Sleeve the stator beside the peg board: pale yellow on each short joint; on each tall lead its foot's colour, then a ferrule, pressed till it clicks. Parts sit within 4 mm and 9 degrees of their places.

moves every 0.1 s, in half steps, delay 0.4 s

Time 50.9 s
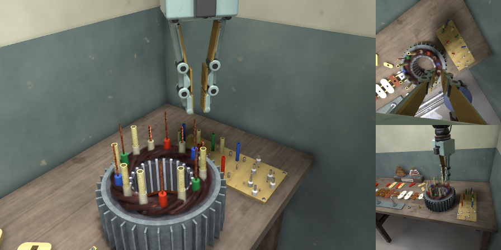C531 R504572394500600499598500519020e569416326

R480566594504520500500
R482570588506520502500
R484574584506518502500
R482580579506518502500
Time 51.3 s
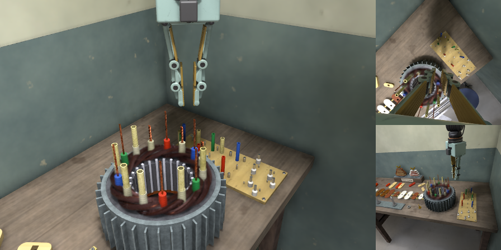C531 R499580416500600498600500504020e563431342

R482584573504516502500
R488586560504512502500
R491582546505508504500
R494564526
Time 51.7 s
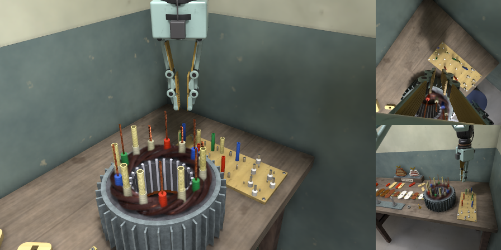C531 R496592432501600498600499491020e557449356

R497542512506502502500
R499520502
hold
hold
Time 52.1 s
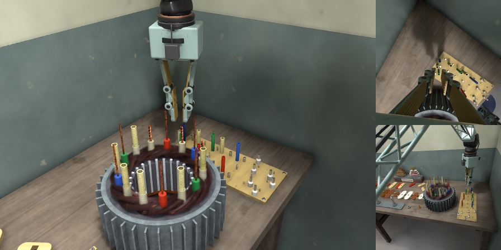C531 R493609446502600498598498481020e553467367

R497500501
R497504501
R500514500
R500528500
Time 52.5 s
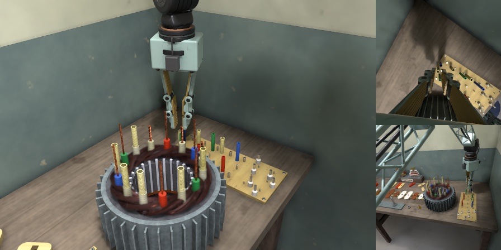C531 R493616448500600500598499480020e553469368

R500536500
R500536500
R500520500
R500506500
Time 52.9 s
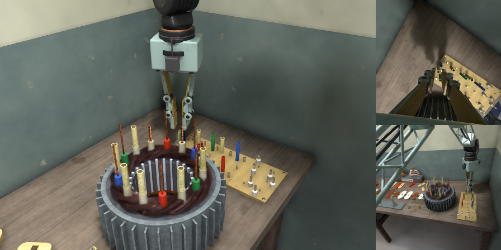C531 R493617449500600500598500480020e552470368

hold
R500500500500500500489
hold
R500500500
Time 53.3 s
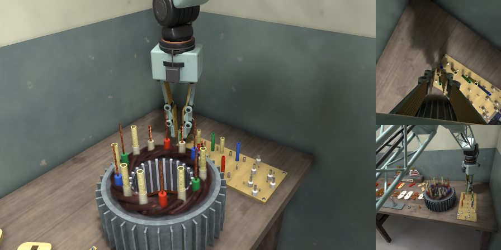C531 R493624449500600500598500480020e551474370

hold
hold
hold
R500488500
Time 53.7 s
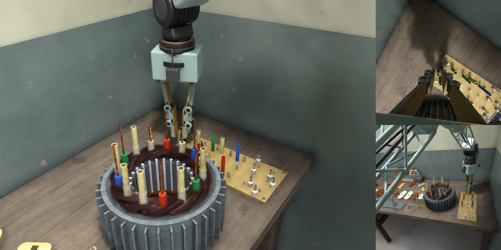C531 R493624448500600500598500480018e551474370

R498474499
R498448495500504500500
R497428488500510500500
R494412474500516500500
R487408458500520500500
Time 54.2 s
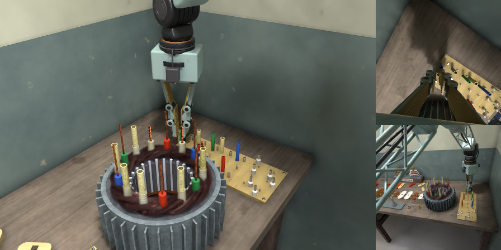C531 R493623448500600500598500480011e552473370

R482412445498524499500
R481418436498526499500
R479424431496526498500
R480428424496528498500
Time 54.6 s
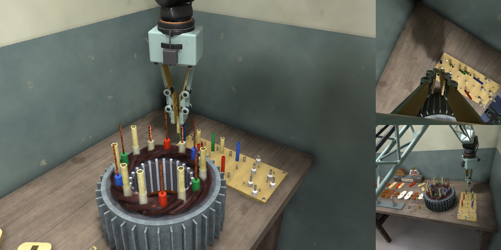C531 R492609446500600501596500473011e553463365

R477432421496528498500
R477434416496526498500
R473442415496524498500
R474452413496522498500
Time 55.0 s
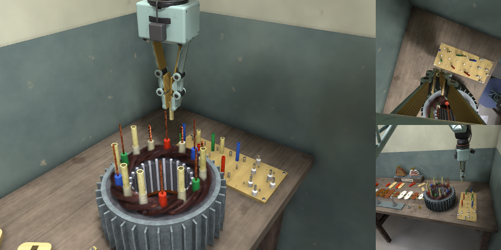C531 R488591433499600501590501456011e554448353

R477470421496516498500
R481488436496508498500
R488508460
R493516480
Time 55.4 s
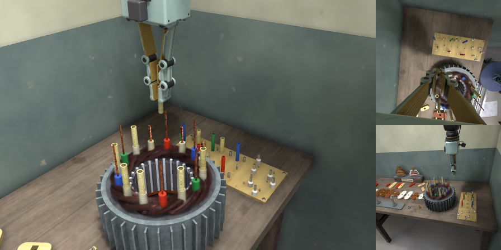C531 R483578416499600501580501440011e555436340

R498516495
hold
hold
hold
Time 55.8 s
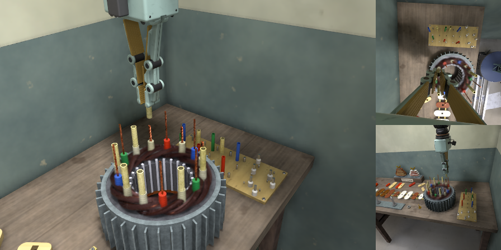C531 R479574402500600501575501434011e553430332

R501504498500502500500
R501510498
R500518500
R500524500
